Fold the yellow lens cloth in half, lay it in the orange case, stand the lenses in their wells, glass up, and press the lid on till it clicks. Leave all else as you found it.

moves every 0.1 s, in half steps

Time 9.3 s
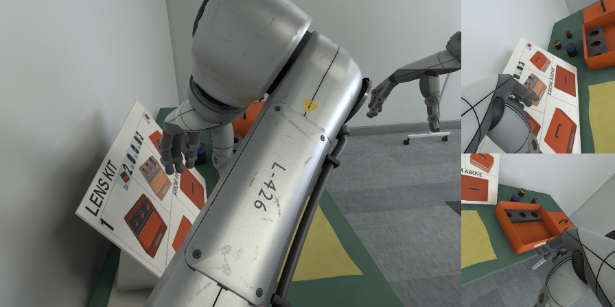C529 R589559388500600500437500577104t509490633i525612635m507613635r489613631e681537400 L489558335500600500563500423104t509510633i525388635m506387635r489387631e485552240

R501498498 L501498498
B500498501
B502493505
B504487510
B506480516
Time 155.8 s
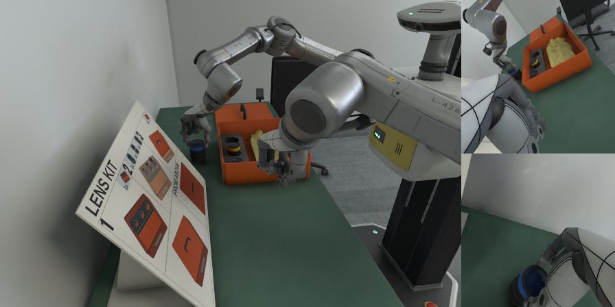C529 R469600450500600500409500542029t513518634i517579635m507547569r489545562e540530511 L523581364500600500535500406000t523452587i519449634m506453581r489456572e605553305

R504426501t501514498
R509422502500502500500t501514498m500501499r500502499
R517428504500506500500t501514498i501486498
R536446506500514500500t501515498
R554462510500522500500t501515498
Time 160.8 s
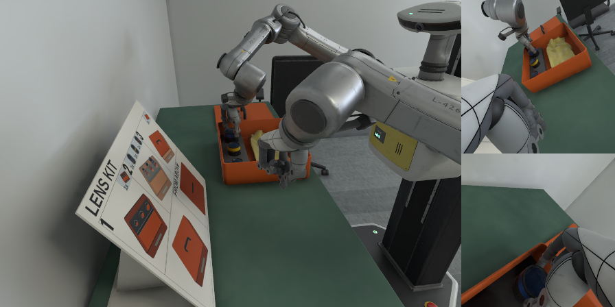C529 R497603475500600500454500589033t513516634i517582636m507548568r489547560e546522524 L523581364500600500535500406000t523452587i519449634m506453581r489456572e605553305

Rt499495500i500507500m500499506r500498505
Rt500497500m500498508r500497507
Rm500498508r500497507
R502492504t500501500m500500506r500499506
R502482504m500501504
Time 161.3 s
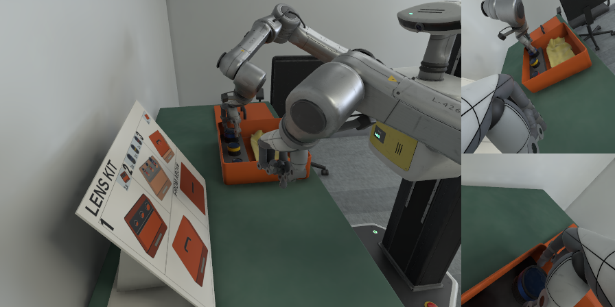C529 R497602475500600500454500589039t512513634i516589636m507547578r489543569e546522524 L523581364500600500535500406000t523452587i519449634m506453581r489456572e605553305

R503468502m500501503r500500503
R503456502
R503448510
R504450521
R506456528e519480518
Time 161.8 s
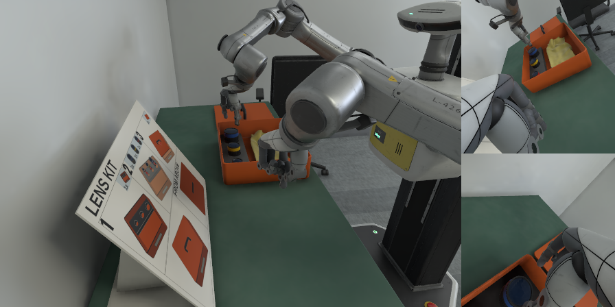C529 R497591478500600500454500589039t512513634i516589636m507547580r489543571e550517527 L523581364500600500535500406000t523452587i519449634m506453581r489456572e605553305

R508470529
R505482522
R503492512
hold
hold
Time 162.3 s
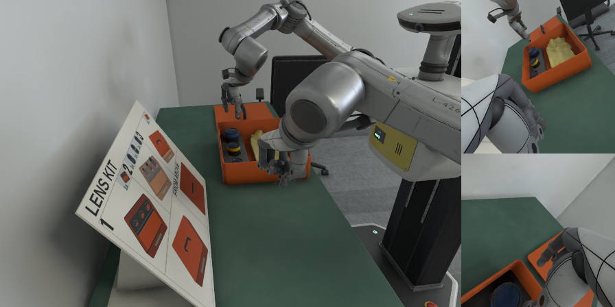C529 R498588481500600500454500589039t512513634i516589636m507547580r489543571e552515530 L523581364500600500535500406000t523452587i519449634m506453581r489456572e605553305

hold
Ri500501500m500500501
Rt499495501i501507501m499501512r500499505
Rt498486501i505513501m498510533r499502528
Rt497480500i506519500m499540550r498523552
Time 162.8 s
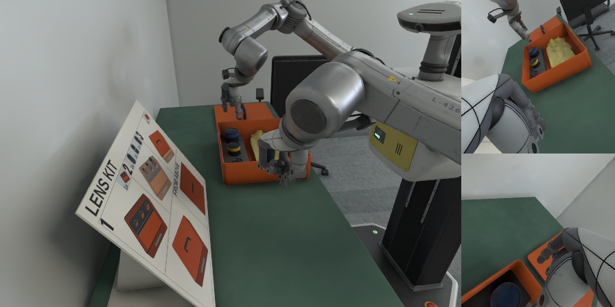C529 R498588481500600500454500589048t511507635i518596637m506548594r489541580e552515530 L523581364500600500535500406000t523452587i519449634m506453581r489456572e605553305

Rt497482498i506513499m500556542r497562553
Ri504510498m501548520r500562532
Rm501526503
Rm501514499r502520498
Rr501509498
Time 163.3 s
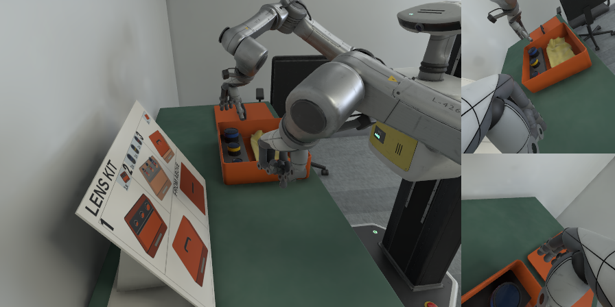C529 R498588481500600500454500589104t509490633i525612635m506609635r488610632e552515530 L523581364500600500535500406000t523452587i519449634m506453581r489456572e605553305

hold
hold
R504500511500496500500t500501500i500499500m500500501r500499500
R505502519500492500500t501504501i500497501m500497501r500498500
R508502529498488499500t500506501i500496501m500497500r500497500
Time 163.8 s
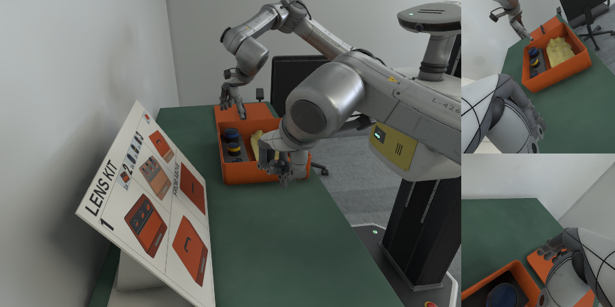C529 R498588483500600500450500587102t509492633i524610635m507611636r489612631e553515532 L523581364500600500535500406000t523452587i519449634m506453581r489456572e605553305

R510502536498484499500t500503501m500499500r500498500
R510502542500480500500t500503500i500497500m500498500r500496500
R509502543500478500500t500502500i501500500m500499500r500495500
R509502543500478500500t500507501i500498501m500498500r500495500
R511504544500478500500t500500499i500499500m500498500r500498500
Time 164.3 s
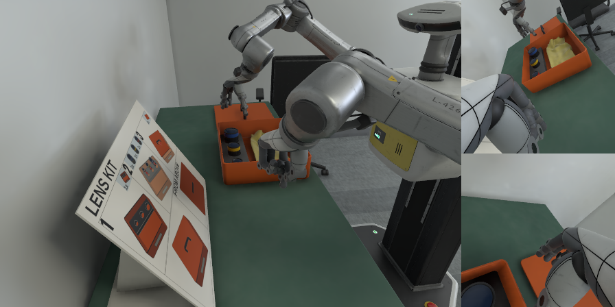C529 R500589494500600500435500576093t510498635i525607636m507608635r489605631e558515546 L523581364500600500535500406000t523452587i519449634m506453581r489456572e605553305

R511504544500478500500t500502500i500497500m500495500r500496500
R509504546500480500500t500501499i500497499m500494500r500495500
R509504546500480500500t501504500r500494500
R511504544499478502500i500496500m500495500r500495500e531508551
R511502544499478502500t501504500i500496500m500495500r500496500
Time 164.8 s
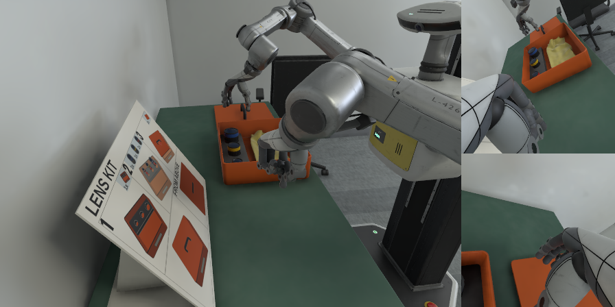C529 R503591505500600500421500561083t511502634i525602636m507601635r489598631e567517560 L523581364500600500535500406000t523452587i519449634m506453581r489456572e605553305

R511502544500478500500t501504500i500494500m500495500r500495500
R509502543500480500500t501504500i500497500m500495500r500496500
R509504543500480500500t501504500i500496500m500495500r500495500
R511504544500478500500t501505500i500496500m500495500r500496500
R511504544500478500500i500495500m500495500r500495500
